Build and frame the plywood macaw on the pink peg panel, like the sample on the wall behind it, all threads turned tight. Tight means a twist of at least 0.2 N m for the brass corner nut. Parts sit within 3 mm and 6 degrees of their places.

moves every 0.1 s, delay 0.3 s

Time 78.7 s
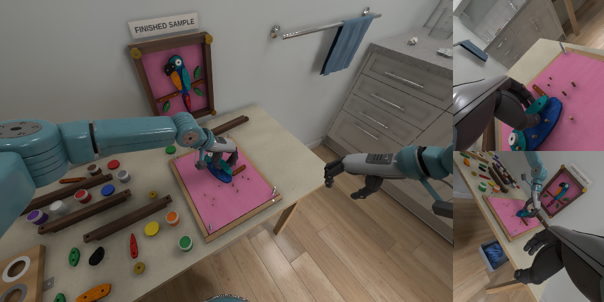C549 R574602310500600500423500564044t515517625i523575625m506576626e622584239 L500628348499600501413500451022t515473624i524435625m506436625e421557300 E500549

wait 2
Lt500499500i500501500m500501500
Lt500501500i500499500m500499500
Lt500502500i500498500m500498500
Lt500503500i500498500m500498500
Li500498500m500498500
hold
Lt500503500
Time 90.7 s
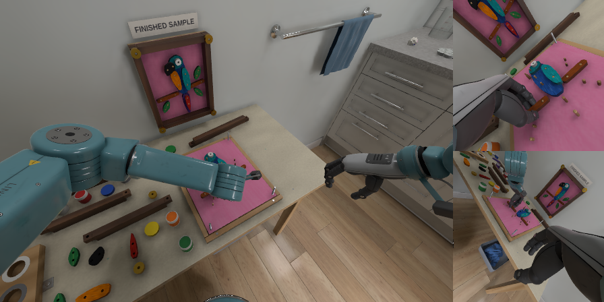C549 R574602310500600500423500564044t515517625i523575625m506576626e622583239 L490631327500600503560502420011t515466624i524441625m507440625e436561302 E500549

Lt500503500i500497500m500497500
hold
hold
Lt500503501
L500498500t500503501
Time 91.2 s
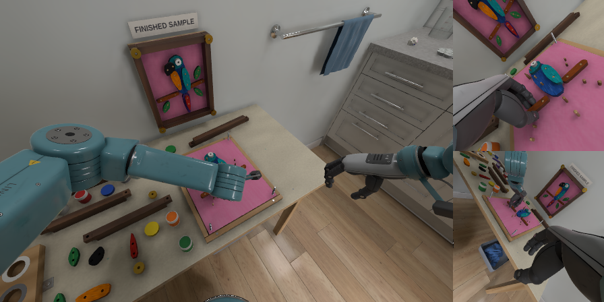C549 R574602310500600500423500564044t515517625i523575625m506576626e622584239 L490631327500600503560502420015t515467624i524438625m507438625e436561302 E500549

L500493500t500504501
L500484500t500502500
L500474500t500500499e497484504
L500467500t500499500i500499500e497480504
L500464500m500499500e496480504
L500471500
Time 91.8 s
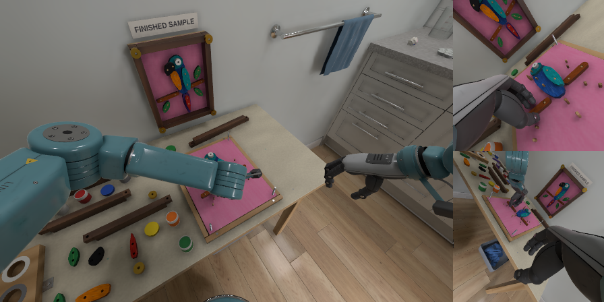C549 R574602310500600500423500564044t515517625i523575625m506576626e622583238 L490627327500600503560502420019t515471625i524437625m507437625e435560302 E500549

L500486500
hold
hold
L487500500500497500500t500503500i500498500m500498500e490494500
L473500500500494500500t500507500i500493500m500493500e480485500
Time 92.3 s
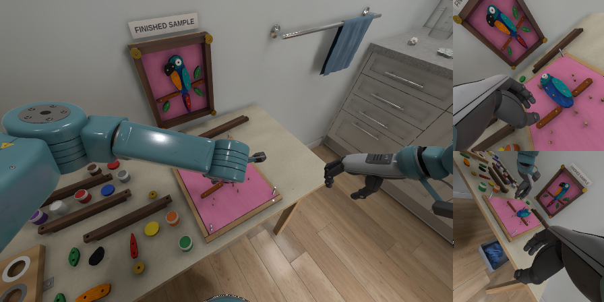C549 R574602310500600500423500564044t515517625i523575625m506576626e622584238 L490613327500600503560502420019t515470625i524436625m507436625e434552304 E500549

L459500500500492500500e472477498
L452500499499491500500e464481494
L448500499499489500500e459490490
L447501499499489500500t500501500e457497486
L447500500500489500500e460495484
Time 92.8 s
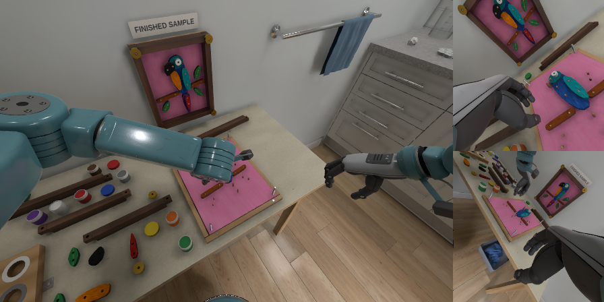C549 R574602310500600500423499564044t515517625i523575625m506576626e622584238 L480613327500600503566502425030t515475625i524431625m507431625e427546304 E500549

L448500499500489500500
L448500499499489500500
L447501499499489501500
L447500499500490501500e466495475
L448500499500490500500e468494473
